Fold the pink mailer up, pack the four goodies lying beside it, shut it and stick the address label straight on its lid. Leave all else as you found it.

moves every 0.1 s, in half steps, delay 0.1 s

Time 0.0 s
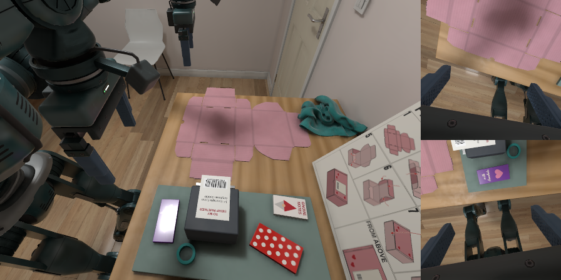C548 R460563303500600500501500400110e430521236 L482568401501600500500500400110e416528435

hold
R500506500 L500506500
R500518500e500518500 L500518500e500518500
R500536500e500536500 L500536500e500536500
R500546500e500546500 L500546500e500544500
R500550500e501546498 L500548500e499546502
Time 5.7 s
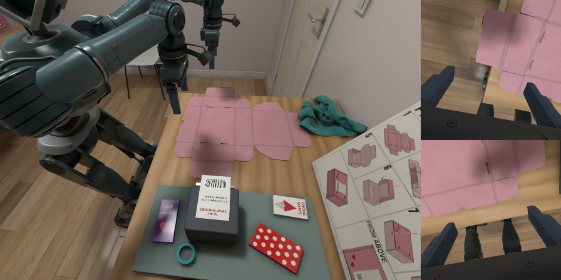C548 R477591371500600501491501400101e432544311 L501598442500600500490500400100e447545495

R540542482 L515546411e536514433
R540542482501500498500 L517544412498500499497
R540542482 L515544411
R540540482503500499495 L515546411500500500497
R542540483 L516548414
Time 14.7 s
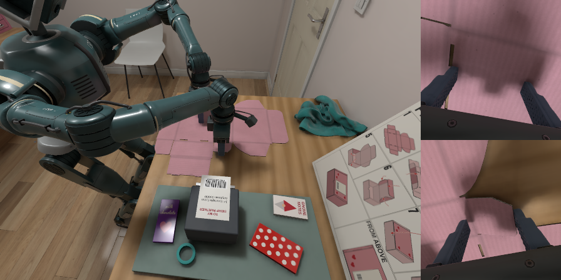C548 R506626363500600504491504400061e445565319 L489632408500600500492500400090e458556473

R505474534
R505482534502500501484
R506490537
R506496541
R507504544
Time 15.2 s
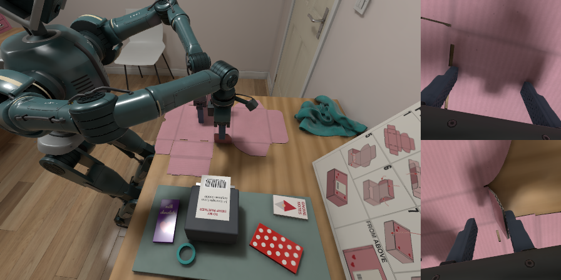C548 R507620372501600505492505400038e447563326 L489632408500600500492500400090e458556472

R507510544
R508518542
R507526539
R505530530
R505530521
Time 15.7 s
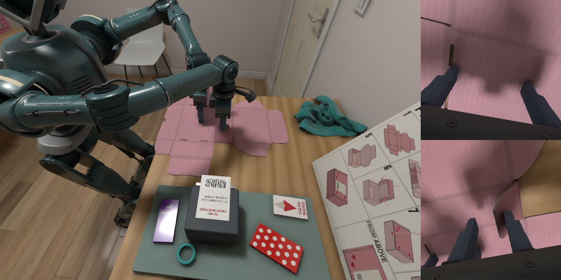C548 R508624384500600505492505400038e449566335 L489632408500600500492500400090e458556472

R504526513
R503524508
R503522504500500500500
R504518502
R504512502
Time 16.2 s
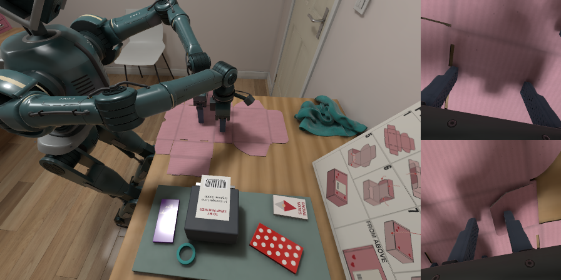C548 R508630387501600505492505400038e450569337 L489632408500600500492500400090e458556472

hold
hold
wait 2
R505506498
R507506499
hold
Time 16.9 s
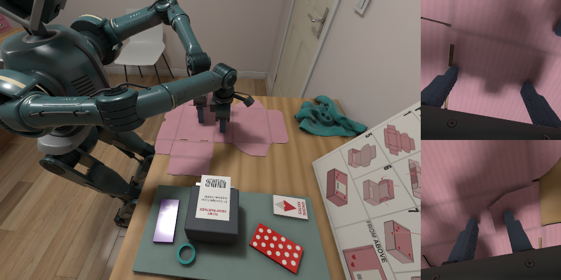C548 R508631387501600505492505400038e450569337 L489632408500600500492500400090e458556472

R504506500
hold
hold
R500476487497500501500
R498446472496500500500e491460482
R490424462495500502500
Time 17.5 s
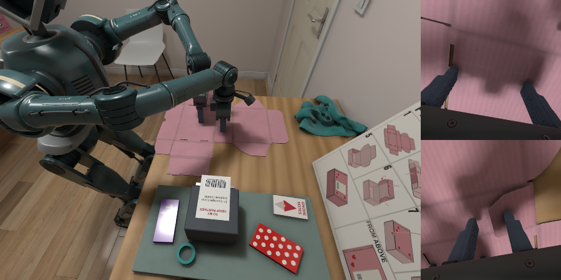C548 R508625384501600503492503400038e449565336 L489632408500600500492500400090e458556472

R479424456495504502508
R459450457496524500500
R436478459499546502512
R422502463501556503500
R417512465500556500506e458476428
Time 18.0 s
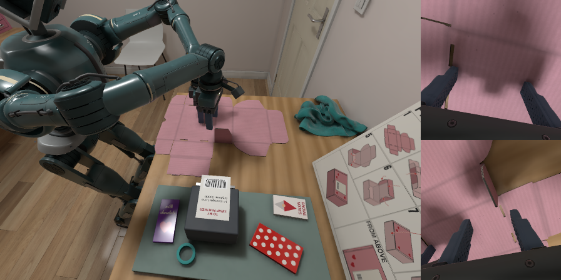C548 R493613373501600500463500407055e442555318 L489632408500600500492500400090e458556472

R417518474500556500500e459478439
R420520485502558501504e464486451
R435520497502558501500e474490467
R448520505502558501504e482488482
R454522513503558499500
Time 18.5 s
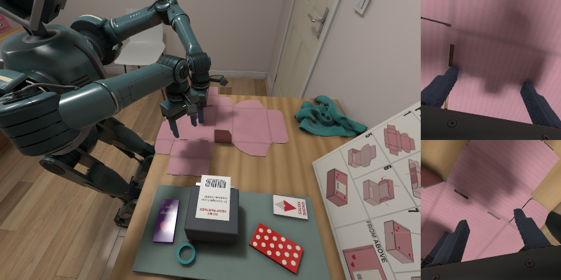C548 R473617369502600500420502439069e433550307 L489632408500600500492500400090e458556472

R452524516503558499503
R455522518503556499500
R454522520501558498504
R459526520501558498500
R466530519503554499500e504488515
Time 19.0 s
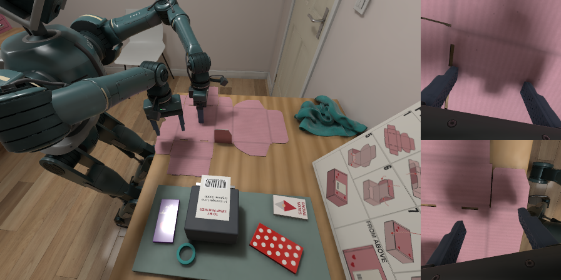C548 R459624374504600499401504490076e432548307 L489632408500600500492500400090e458556472

R475540519503536499500
R483548521501518498500
R494542513
R500528504
R502516501
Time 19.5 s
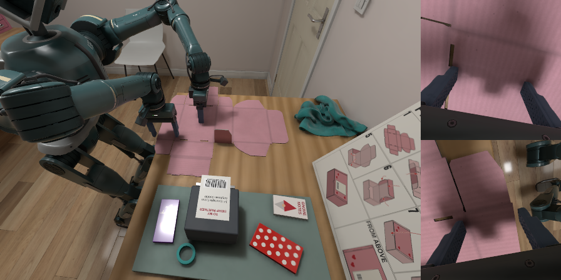C548 R454634378505600499400505508076e435549311 L489632408500600500492500400090e458556472

hold
hold
R509506496 L500534500
R513506493 L500538500
R517506493
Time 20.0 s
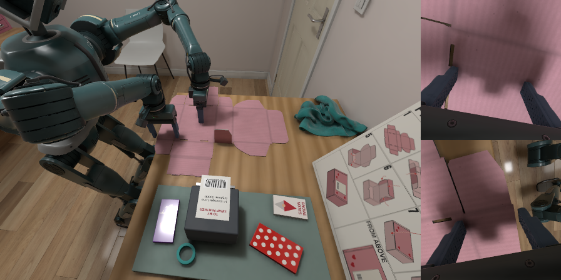C548 R455634378506600500401506508075e435549311 L489632408501600500492500400090e458556472

R519504494 L502540501
R515498496
R513492497
R514480498
R519468498500500500500
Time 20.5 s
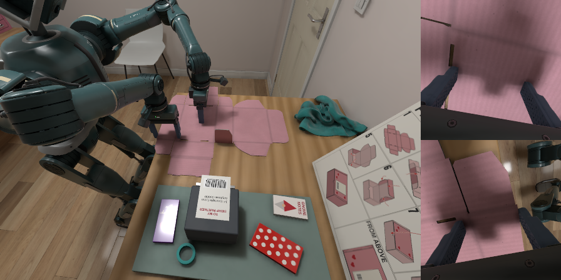C548 R456632377505600499400505508077e435549310 L489632407501600500493500400090e458556472

R525464499
R525468499
R508486502
R487510503
R481530502e503500504
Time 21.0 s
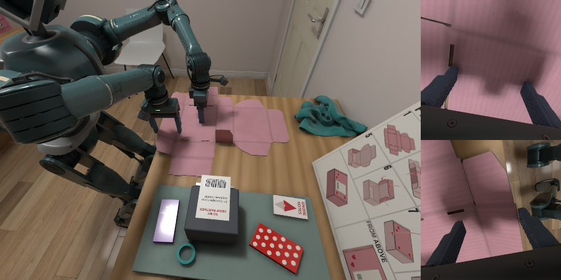C548 R457627377505600499400505508076e433548310 L489632407501600500493500400090e458556472

R486540502
R499530502
R510516498
R514506498
R517500497
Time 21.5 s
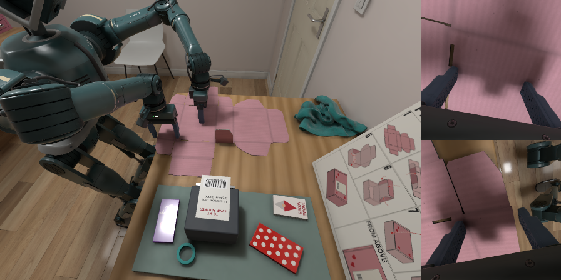C548 R456633377505600499400505508076e435549311 L489632407501600500493500400090e458556472

R514494498
R509488500
R512480499
R514474498502500501494
R520470501509500500500
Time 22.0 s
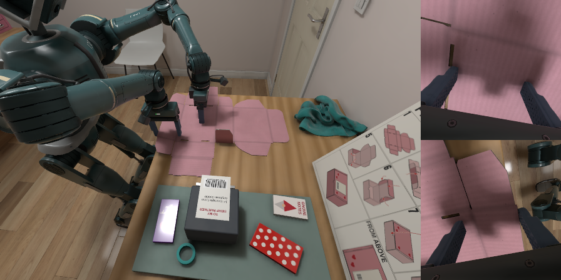C548 R457628377504600500400504508074e434548310 L489632407501600500493500400090e458556472

R528466503514500498490
R538470505520502496500
R546480507522502495494
R555488507521502497500
R560492505521500497488
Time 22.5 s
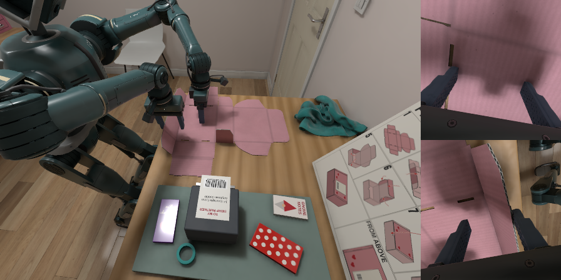C548 R466621378506598517400504509060e431551303 L489632407501600500493500400090e459556472

R556500503520500496500
R548510502517502497495
R544520502512502499500e507518499
R542528501507500499500e511516505
R536534500
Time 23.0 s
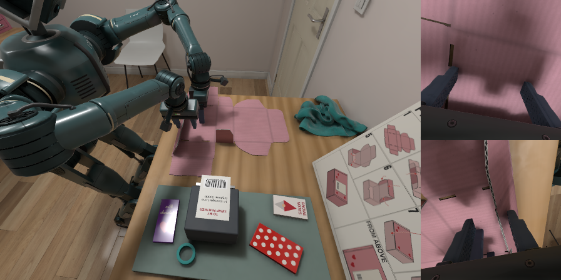C548 R477623379507595530401504510047e432557302 L489632407501600500493500400090e459556472

R528536498
R521536497
R520544496
R519550498
R517554497
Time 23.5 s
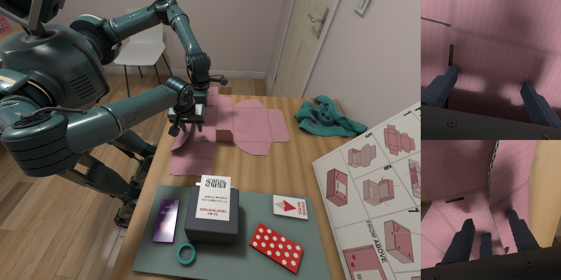C548 R480626379506595531400503509048e434560303 L489632407502600500493500400090e459556472

R515552496
R514550498
hold
hold
hold
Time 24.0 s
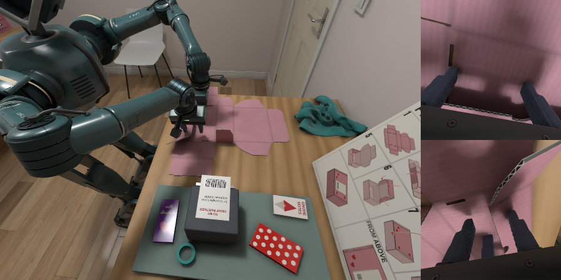C548 R481627379505595531400502509048e434560303 L489632407502600499493500400090e459556472

hold
hold
hold
hold
hold
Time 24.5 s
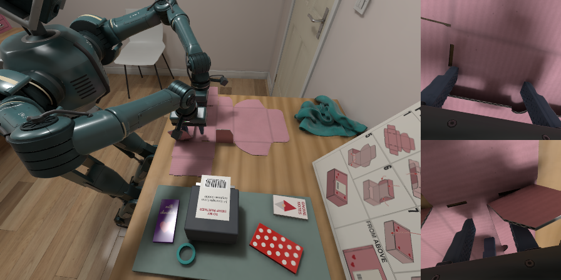C548 R481628379506595531401503509047e435561304 L489632407501600500493500400090e459556472

hold
R510508498499498497500
R515488496497492496500
R526480493495474493500
R529484492493456492500
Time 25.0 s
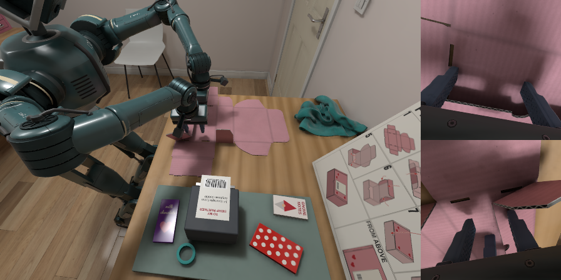C548 R483625378505595530400505500047e435560304 L489632407501600500493500400090e458556472

R524490492491450491500
R516498495489448490506 L496536503
R509502500489448490500e511494519 L496524507
R504504502487448491506 L498506513e496492507
R500504504487448491500 L504484520
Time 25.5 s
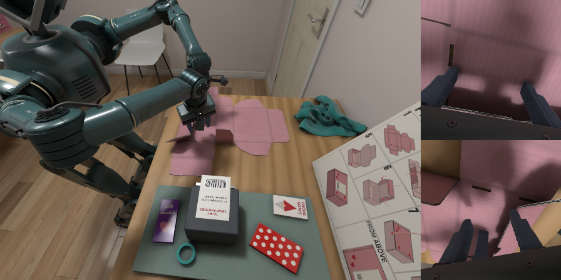C548 R487623378500598522413511452056e438559309 L489632408500600500493500400091e458555473

R495504506487448491504 L513464527
R494506508489448490500 L528464529498502499500
R496508509489448490506 L541480534497500501500
R496510513487448494500 L549492536497500501500
R495512520488448496506 L549498536496500500497
